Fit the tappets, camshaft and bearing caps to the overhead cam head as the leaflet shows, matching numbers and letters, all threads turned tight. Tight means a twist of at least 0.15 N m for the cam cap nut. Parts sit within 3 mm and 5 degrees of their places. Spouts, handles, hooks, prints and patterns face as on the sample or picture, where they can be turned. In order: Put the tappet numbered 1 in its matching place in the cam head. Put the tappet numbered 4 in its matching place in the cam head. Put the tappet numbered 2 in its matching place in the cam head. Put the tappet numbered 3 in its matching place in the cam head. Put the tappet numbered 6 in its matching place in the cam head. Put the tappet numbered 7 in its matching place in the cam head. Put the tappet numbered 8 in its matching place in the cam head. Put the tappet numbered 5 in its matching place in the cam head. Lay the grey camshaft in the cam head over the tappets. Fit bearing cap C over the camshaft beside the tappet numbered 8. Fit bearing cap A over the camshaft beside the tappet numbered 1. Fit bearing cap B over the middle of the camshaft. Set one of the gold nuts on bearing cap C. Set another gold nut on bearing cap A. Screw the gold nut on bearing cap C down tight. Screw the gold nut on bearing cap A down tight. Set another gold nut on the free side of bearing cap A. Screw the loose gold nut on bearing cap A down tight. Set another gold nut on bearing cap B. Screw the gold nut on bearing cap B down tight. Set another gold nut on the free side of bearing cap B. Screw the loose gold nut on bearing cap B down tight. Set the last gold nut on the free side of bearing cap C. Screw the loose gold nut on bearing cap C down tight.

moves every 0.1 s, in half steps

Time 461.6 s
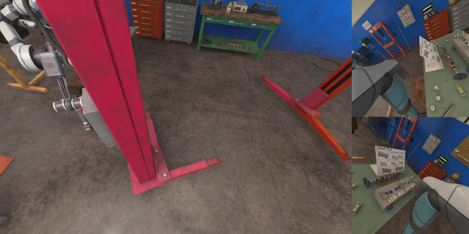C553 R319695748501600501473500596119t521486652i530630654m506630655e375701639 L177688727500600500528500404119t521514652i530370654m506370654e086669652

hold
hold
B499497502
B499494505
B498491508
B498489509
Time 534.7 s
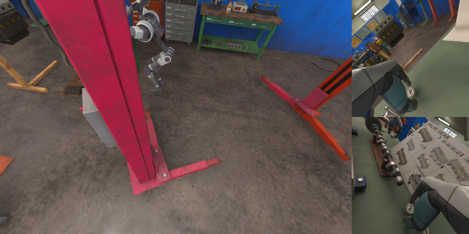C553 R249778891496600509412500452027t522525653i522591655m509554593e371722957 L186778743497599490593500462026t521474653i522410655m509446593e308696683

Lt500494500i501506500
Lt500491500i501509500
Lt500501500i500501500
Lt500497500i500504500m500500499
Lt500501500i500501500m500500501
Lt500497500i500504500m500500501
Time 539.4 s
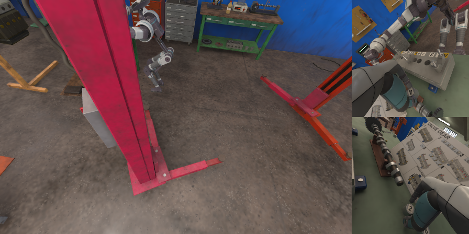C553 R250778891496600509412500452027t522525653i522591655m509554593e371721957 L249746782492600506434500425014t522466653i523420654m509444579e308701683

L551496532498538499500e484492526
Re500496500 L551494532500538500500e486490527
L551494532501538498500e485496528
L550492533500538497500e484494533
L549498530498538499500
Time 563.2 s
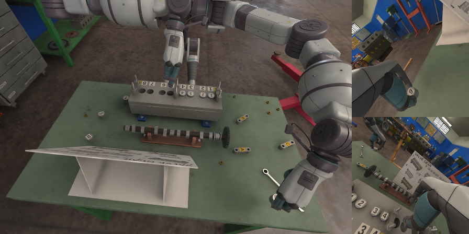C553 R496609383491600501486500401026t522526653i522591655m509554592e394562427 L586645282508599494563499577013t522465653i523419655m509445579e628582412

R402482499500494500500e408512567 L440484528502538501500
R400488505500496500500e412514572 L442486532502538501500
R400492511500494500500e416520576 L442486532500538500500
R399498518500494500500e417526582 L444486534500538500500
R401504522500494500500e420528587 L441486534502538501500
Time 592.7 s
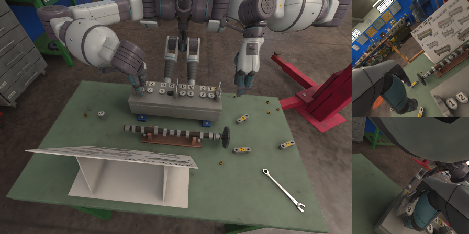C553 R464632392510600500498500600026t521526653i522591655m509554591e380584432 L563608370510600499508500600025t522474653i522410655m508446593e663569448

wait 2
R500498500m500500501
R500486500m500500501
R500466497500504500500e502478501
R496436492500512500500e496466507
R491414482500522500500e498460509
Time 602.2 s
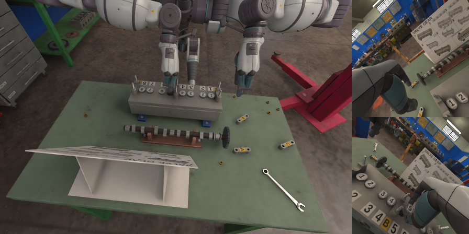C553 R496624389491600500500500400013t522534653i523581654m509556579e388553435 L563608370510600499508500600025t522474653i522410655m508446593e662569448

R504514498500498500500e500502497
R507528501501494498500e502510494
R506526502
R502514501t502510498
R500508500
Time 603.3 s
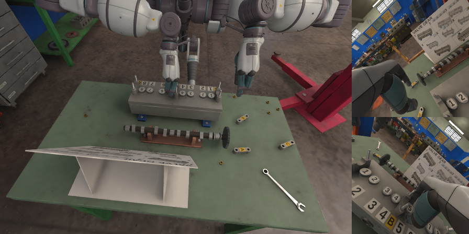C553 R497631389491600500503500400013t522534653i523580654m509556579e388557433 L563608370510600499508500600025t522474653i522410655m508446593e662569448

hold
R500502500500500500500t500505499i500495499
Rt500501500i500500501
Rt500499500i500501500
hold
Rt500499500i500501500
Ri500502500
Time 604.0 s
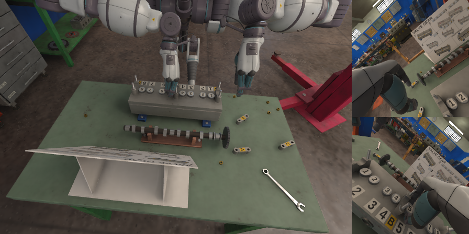C553 R497631389491600500503500400016t522532653i523581654m509556579e388557433 L563608370510600499508500600025t522474653i522410655m508446593e662569448

Rt500495500i499506500m500500501
Rt500493499i499510500m500499506
Rt500492499i499511500m500498509
Rt500497500i499510500m500498509
Rm500500507
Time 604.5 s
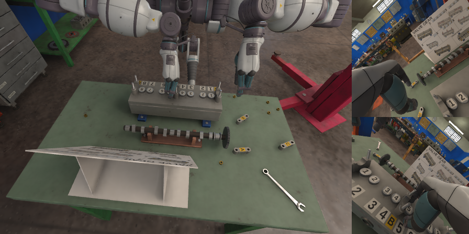C553 R497632389491600500503500400028t522524653i522592654m509553587e388557433 L563608370510600499508500600025t522474653i522410655m508446593e662569448

Rm500501505
Rt499501500i499502501
Ri499501501m500500502
Ri500500501
Ri500499500
Ri500498500
Ri500498500
Ri500497500
Ri500497500
Ri500496500
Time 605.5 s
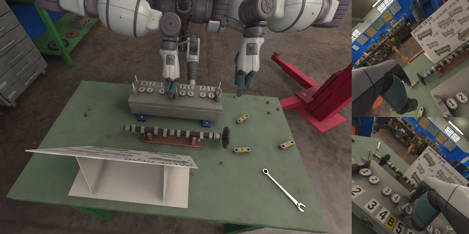C553 R497631389491600500503500400027t521525653i522592655m509554592e388557433 L563608370510600499508500600025t522474653i522410655m508446593e662569448

hold
Ri500496500
hold
R500496500
R500484500i500497499
R490460500500504500500i500499499e494476516
R472434500500512500500i500501500e481486523
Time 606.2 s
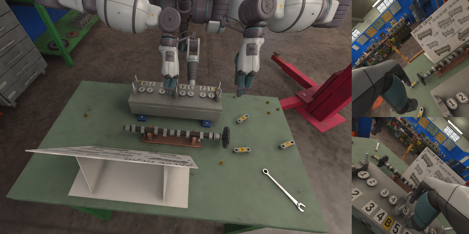C553 R495626389491600500501500400025t521525653i522588654m509554592e388555435 L563608370510600499508500600025t522474653i522410655m508446593e662569448

R459428500500516500500e472502524
R457448498502514501500e475504521
R468474497502510501500
R486490499
hold
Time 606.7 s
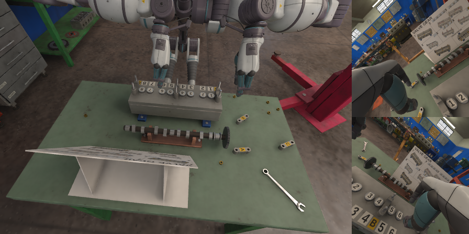C553 R487616388491600501491500400026t521525653i522590655m509554592e382555440 L563608370510600499508500600025t522474653i522410655m508446593e662569448

hold
hold
hold
R481500498
R460500495
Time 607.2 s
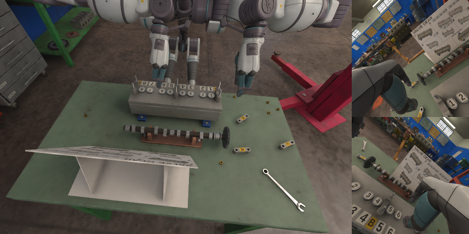C553 R485616388491600501491500400026t521525653i522590655m509554592e381555441 L563608370510600499508500600025t522474653i522410655m508446593e662569448

R434498492
R420498491e443520557
R430498491e449518552
R450498495e462514539
R475500495
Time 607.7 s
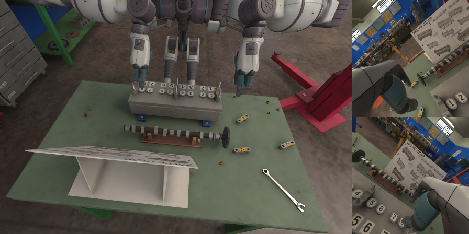C553 R468615386491600501492500400026t521525653i522590655m509554593e368560453 L562608370510600499508500600025t522474653i522410655m508446593e662569448

hold
R500500500
hold
hold
R500500500
hold
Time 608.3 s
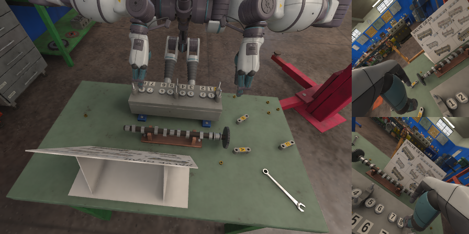C553 R468615386491600501491500400026t521525653i522590655m509554593e367560453 L563608370510600499508500600025t522474653i522410655m508446593e662569448

hold
R465500502
R434500505
R445500507
R479500503
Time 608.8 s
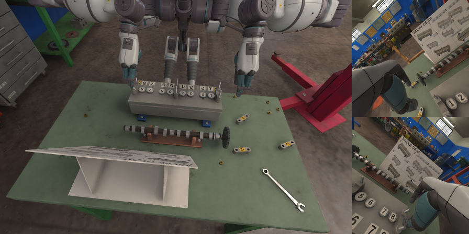C553 R458615387492600501491500400026t521525653i522590655m509554593e361564461 L562608371510600499508500600025t522474653i522410655m508446593e663569448

hold
hold
hold
hold
hold
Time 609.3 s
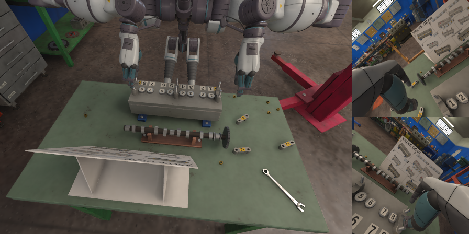C553 R459615387491600501491500400026t521525653i522590655m509554593e361564461 L563608370510600499508500600025t522474653i522410655m508446593e663569448

hold
R507488488t500501500i500499500 L489510485502500501500t500499500
R516480472498500499500e513500477 L475520471500500503500
R525496445498500496500e522518458 L460534454500500503500
R530520423499500494500e532520446 L449542442501500506500
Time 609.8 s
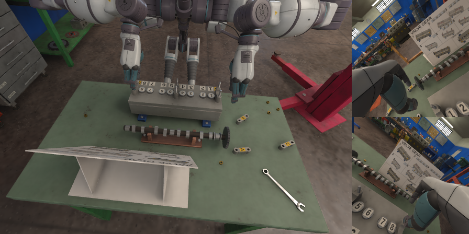C553 R463614379493600501492500400025t521526653i522589655m509554592e364565456 L556613364508600500508500600025t522473653i522410655m508446593e659570442

R527536411499500494500e535520446 L444546436501500506500
R521540411499500494500e531520453 L444546436501500506500
R510542412498500493500e523526462 L444544438498500506500
R500542412498500493500e518528468 L444542438498500506500
R492548416498500493500e515532473 L448550441499500507500
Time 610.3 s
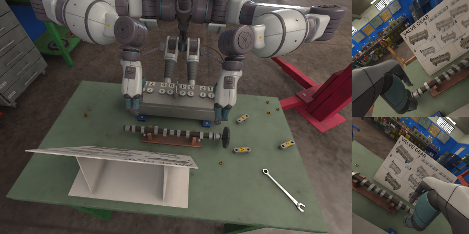C553 R467624355498600502491501400025t521526653i522589655m509554592e372571443 L541625347503600501508499600025t522473653i522410655m508446593e646572428

R487554424497500495500e513530477 L452556448499500507500
R490550450 L471552466
R497538479497500497500 L489538485
R500520497 L500518500
hold
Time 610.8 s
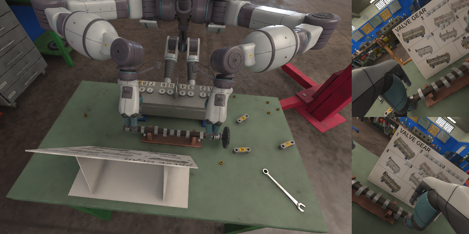C553 R465634346500600500491500400025t521526653i522589655m509554592e373577440 L536635341501600501508499600025t522473653i522410655m508446593e640577421

hold
hold
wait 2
L500500500
hold
R500502500 L500502500
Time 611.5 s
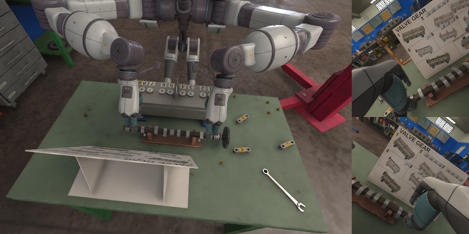C553 R465634346500600500491500400025t521526653i522589655m509554592e373577440 L536635341500600500508500600025t522473653i522410655m508446593e640577421

R500510503497500500500 L499510502497500500500
R500522503494500501500 L499520504494500501500
R500532503493500499500 L501530506493500502500
R500536503493500499500 L502538501493500502500e507518504
R500540503493500499500 L502542501492500501500
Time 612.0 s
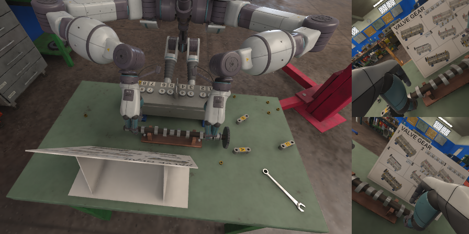C553 R465640347500600495491496400025t521526653i522589655m509554592e372581441 L536641341500600496508504600025t522473653i522410655m508446593e642581422

R502538501493500502500e497516500 L499538502492500501500
R500530500494500501500e496512502 L500530503494500501500
R502520501493500499500e499506502 L502520501494500501500
R500512503e499508502 L499512502
Re499502502
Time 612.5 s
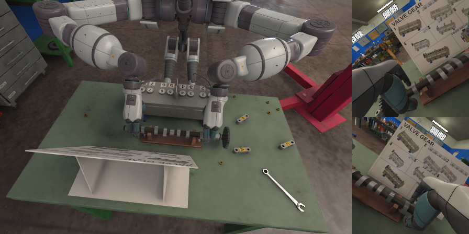C553 R466647346500599490491490401025t521526653i522589655m509554592e371584441 L536648341499599490508510599025t522473653i522410655m508446593e643584422

L500502500
hold
hold
hold
Rt500503500i500496500 Lt500497500i501504500
Rt500506500i501492500 Lt500494500i501507500
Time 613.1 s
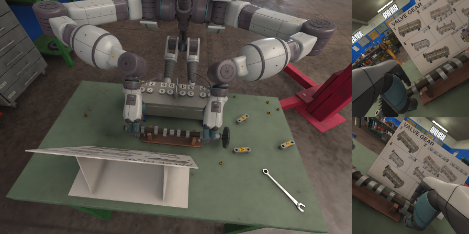C553 R465647347500599490491490401024t521527653i522588655m509554592e371584442 L536648341499600490508510599024t522473653i522411655m508446593e643584422

Rt500509500i501490500 Lt500491500i501510500
Rt500511500i501489500 Lt500489500i501511500
Rt500511500i501489500 Lt500490500i501511500
Rt500510500i501494500 Lt500490500i501505500
Rt500504499i501493498 Lt500500499
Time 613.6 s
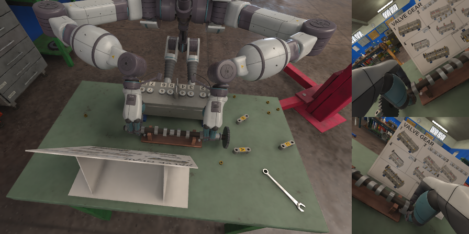C553 R465647347500599490491490401006t521539654i523576656m509554593e371584442 L536648341499600490508510599007t522462654i524423656m508446593e643584422

Rt502517494i504480492m500500497 L500500500t501488496i502514495m500500498
Rt504529487i506468485m500499496 Lt502475490i504528489m501500496
Rt504534485i506465483 Lt504465485i506535483
Rt504535486i506465484m500500496 Li507534484m500500496
Rm500500496 Lt504465486i507535484m500500496
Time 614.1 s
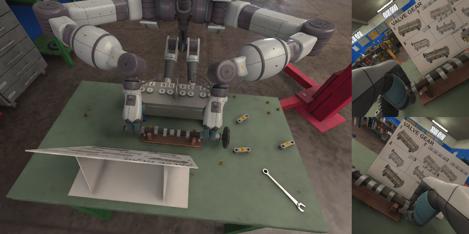C553 R465648347500599490491490401003t522540652i525574655m509553588e371584442 L536648341499600490508510599004t522460652i524425654m509446588e643585422

Rm500500496 Lm500500496
Rt504534486m500500496 Lm500500496
hold
Rm500500496 Lm500500496
hold
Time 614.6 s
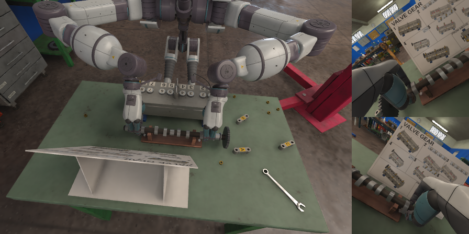C553 R465648347500599490491490401003t522540653i524574655m509554582e371584441 L536648341499600490508510599004t522460653i524425655m509446583e643585422

Lm500500497
R500492500m500502498 L500494500m500499498
R500486500 L500486500
R500472500 L500474500
R499458502502500501500 L499456502500500500500
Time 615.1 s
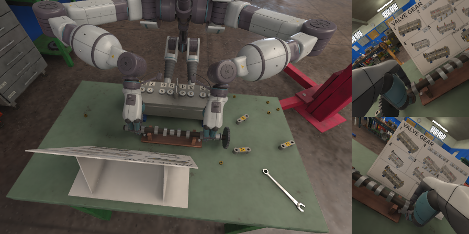C553 R465646346500600490491490401004t522540653i524574655m509555579e371584442 L536647341499600491508509599005t522461653i524425655m509445579e643584422

R500438503 L500432503e497466503
R502416504503500500500e502480501 L502404504503500500500e498454506
R501404508e502452507 L501394508e500450510
R500404516503498500500e502444510 L500398516503500500500e500456510
R503408528504498501500e500452513 L503408528503500500500e503460513
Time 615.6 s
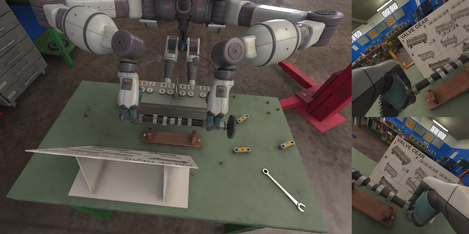C553 R465626347500600492491492401004t522540653i524574655m509555579e371574443 L536627342499600493508507599005t522461653i524425655m509445579e643574424

R504418542e494464516 L504414542503500500500e509466518
R504430558503500500500e489468522 L506426559503502500500e515470523
R506448575e484476528 L506444575503502500500e521478525
R506464583503500500500e481482529 L508462584504500498500e525484529
R507482589506500499500e481488529 L507478589e524486528
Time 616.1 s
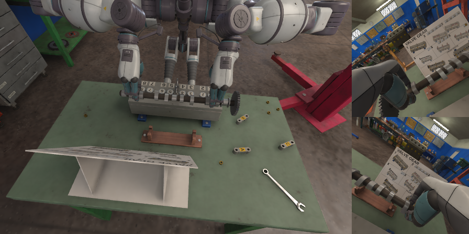C553 R467611364500600494491494401004t522540653i524574655m509555579e368567449 L537612358500600495508505600005t522460653i524425655m509445579e647568430

R506492590e481492529 L507490589504500498500e524490528
R506500590506500499500e481496529 L507498589506500499500e527494527
R505510588e482500524 L508508587e522502526
R506522583504500501500e485504521 L506520583504500498500e522502521
R505534563506500499500e489510514 L506532565506500499500e514508514
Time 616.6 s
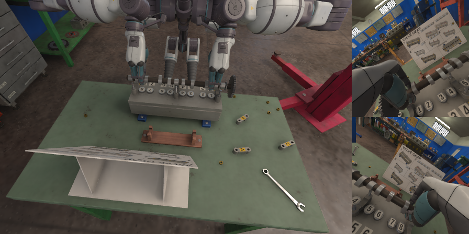C553 R468613387500600497491497400004t522540653i524574655m509555579e363567457 L539614381500600498508502600005t522460653i524425655m509445579e654568437

R502540533506498499500e495514503 L504536532506500499500e508512506
R501532508e498512499 L502530507e503510500
R500516500503500500500e500506497
Re501500498
hold
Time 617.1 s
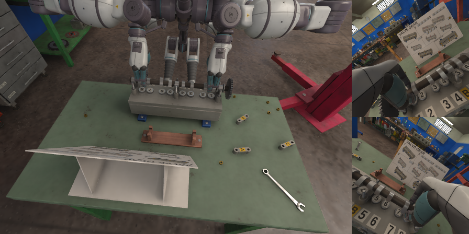C553 R469620390501600500491500400004t522540653i524574655m509555579e362569457 L539621385500600500508500600005t522460653i524425655m509445579e655569437

R499494504 L501492506
hold
hold
R500498500 L500496503
R499502502 L501498508
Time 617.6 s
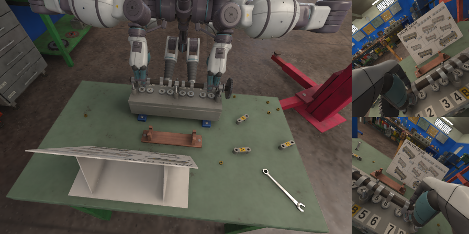C553 R469620391501600500491500400004t522540653i524574655m509555579e362569457 L539621385500600500508500600005t522460653i524425655m509445579e655570437

R499504502 L501500508
R499504502 L501500506
R499504502 L500502503
R499506502 L500504503
R500508503 L500506503
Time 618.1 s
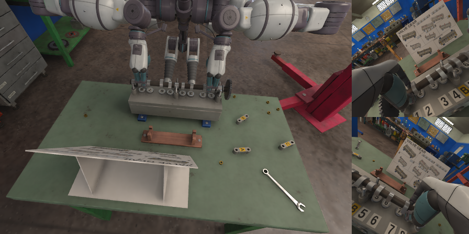C553 R469623390501600500491500400004t522540653i524574655m509555579e362571457 L539624386500600500508500600005t522460653i524425655m509445579e655571437

R500510503 L502506501
R500510503503500500500 L502506501503500500500
R499510502506500499500 L502506501
R499506502506500499500 L499504502506502499500
R498502499506500499500t505535486 L500500503507502501500
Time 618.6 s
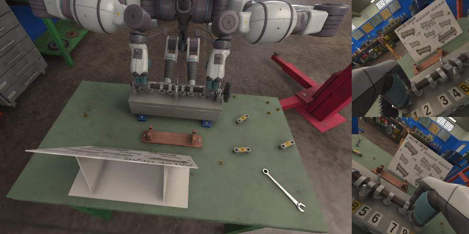C553 R469627391501600503491503400004t522540653i524574655m509555579e362573456 L539627386501600503508497600005t522460653i524425655m509445579e655573436

R498498499506500499500 L500498503507500501500
R498498499506500499500 L500498503506500499500
hold
R500496500
R500496500
hold
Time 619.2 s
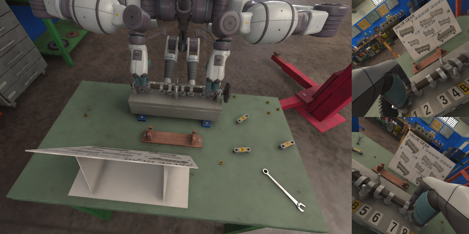C553 R469627391501600507491507401005t522539653i524573655m509555579e362573455 L539628386500600506508494599005t522460653i524425655m509445579e654573436

R500500500t504527490i505474489 L502504504t503474491i505528489
R500502497t501509497i501491497 L502504501501500498500t501491497i502510497
Rt498500500i497500500 L500504500t501500500i500499500
R508502496500498500500t495500500i492501500 L500506497t501501500
Rt498500500i498501500
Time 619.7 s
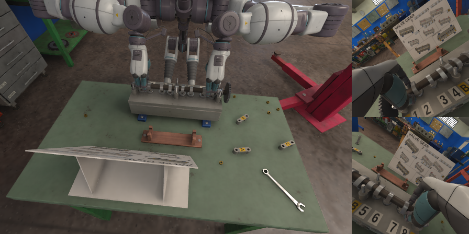C553 R469627390501600506491506401008t522536653i526574655m509555579e362573455 L540628385501600507508493599008t522462653i524423655m509445579e654573436

Ri499501499 L500504500t499500500i500499500
Rt500499499i498504499 Lt499502500i499497500
Rt500496499i498508499m500499504 Lt499506500i499493500m500500502
Rt499493499i498510500m500499508 Lt500509500i499492500m500503505
Rm500498509 Lt500505500m500501508
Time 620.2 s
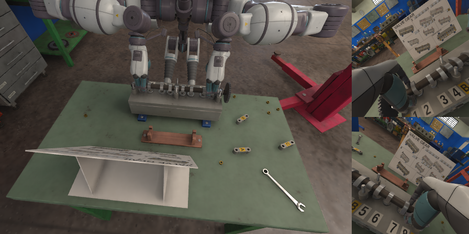C553 R469628390501600506491507401016t522532653i523582654m509554583e362573455 L540628385501600507508493599016t521468653i523417655m509446582e654573436

Rt499498501m500500508 Li500498500m500500505
Rt500501501m500500506 Lm500499507
Rm500500503 Lm500499506
Rm500500502 Lm500501504
Lm500500502
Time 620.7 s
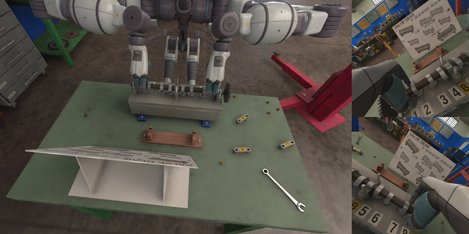C553 R469628390501600506491507401019t521530653i523585654m509554592e362573455 L540628385501600507508493599019t522470653i523414655m509446592e654573436

R500498500t500498500i499502500 L500496500t500501500i500499499
R500486500t500494500i499506500e503484503 L500484500500498500500t500505500i499495499
R500468500t500491500i499509500 L503468500500494500500t500508500i499492500
R495440503 L507444498500482500500t500510500i499490500e486464499
R485418506499500502500 L512426495500470497500t500511500i499489500m500500501e483450496
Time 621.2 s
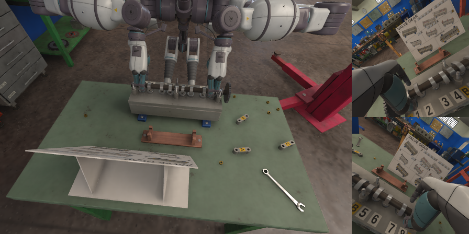C553 R468621390501600506491506401031t521523653i522594654m509554592e362569456 L540622385500600507502493600030t521477653i522407655m509446592e653570436

R470408509497500500500 L524422486498464496500t500512500i500489500e483452499
R456414513 L538434479498462496500t500512500i500489500
R438430516 L553452471500462497500i500492500
R425446516497500500500e459526562 L563468464500462497500
R412466513 L570486459498462496500
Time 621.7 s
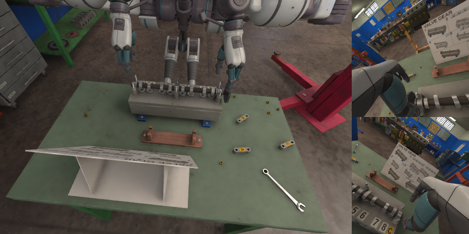C553 R455600394501600504491504400032t521521653i522595654m509554592e355568469 L552606379500600506468494594052t521492653i521392655m509446593e652562437

R404482509 L570498459498462496500
R401494504500500500500 L573510459498462496500e510504510
R400502498499500502500 L573516459498462496500
R401510491497500500500 L572520461497462497500
R402516486 L572526461497462497500
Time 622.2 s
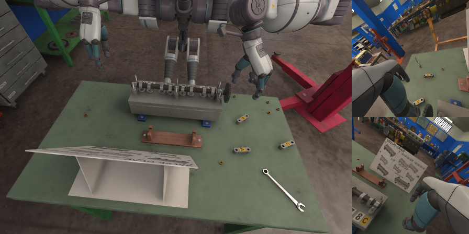C553 R429599394501600502491502400032t521521653i522595654m509554592e345578489 L571608368500600505437496578052t522492653i521392655m509446593e655564440

R404522481499500502500 L569530461498462496500e504510501
R407524475 L569532461498462496500
R410528467497500500500e491518542 L569532461498462496500
R414528465 L567536462498462499500
R432522469497500500500 L567536462497462497500
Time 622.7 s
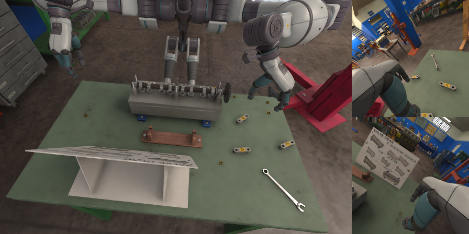C553 R404605387501600501491501400032t521521653i522595654m509554592e342585502 L589616358499600504414498551052t522492653i521392655m509446593e656569440

R454518477 L566538464498462496500e496510492
R476508488 L565538463500462497500
L565538463498462499500
R500500500 L565540465497462497500
L565540465497462497500e490504487
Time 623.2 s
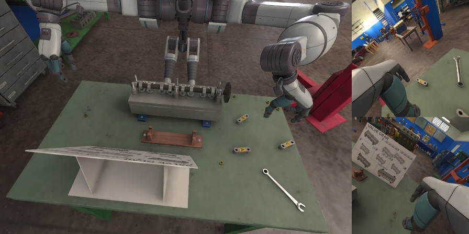C553 R397608384501600501492501400032t521521653i522595654m509554592e341586504 L607627349499600503402499518052t522492653i521392655m509446593e656573437

L563542464498462499500e486492486
L562540466498462499500e484494484
L558546468497462497500
L551548470497466497500e482510478
L534548481498476499500e484496484
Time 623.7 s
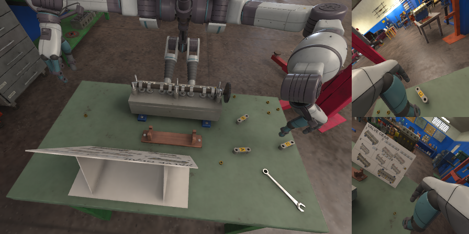C553 R397608384501600500491500400032t521521653i522595654m509554592e341586504 L623639340500600501401500483052t521492653i521392655m509446593e651574433

L515538492498486499500e489500488
L503520500498494499500e495504493
hold
hold
hold
